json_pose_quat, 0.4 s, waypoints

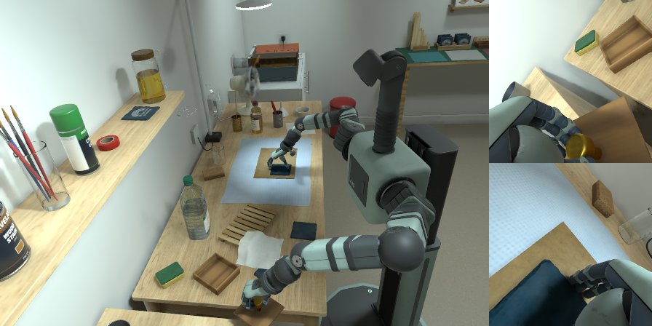R 270 -621 801, -8 4 -100, 94 -34 -9, 81, tips 13 -8 104, 18 86 105, 3 87 105, -11 87 102. L 527 254 950, -1 0 -100, -92 40 1, 20, tips 12 -23 104, 17 -56 105, 3 -55 104, -10 -52 102. Base. Camera 570 905 1858, -7 -84 -54, -98 15 -10
{"right": {"position": [0.270, -0.621, 0.801], "rotation": [0.038, -0.818, -0.574, 0.021], "gripper": 0.081, "thumb": [0.013, -0.008, 0.104], "index": [0.018, 0.086, 0.105], "middle": [0.003, 0.087, 0.105], "ring": [-0.011, 0.087, 0.102]}, "left": {"position": [0.527, 0.254, 0.950], "rotation": [0.005, 0.548, -0.836, -0.003], "gripper": 0.020, "thumb": [0.012, -0.023, 0.104], "index": [0.017, -0.056, 0.105], "middle": [0.003, -0.055, 0.104], "ring": [-0.010, -0.052, 0.102]}, "base": [0.000, 0.000, 0.000]}

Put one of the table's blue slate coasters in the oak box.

{"right": {"position": [0.256, -0.617, 0.801], "gripper": 0.080, "thumb": [0.013, -0.009, 0.104], "middle": [0.003, 0.086, 0.105]}, "left": {"position": [0.527, 0.254, 0.951], "gripper": 0.006, "thumb": [0.015, -0.041, 0.099], "index": [0.017, -0.043, 0.100], "middle": [0.004, -0.051, 0.103], "ring": [-0.010, -0.053, 0.102]}}
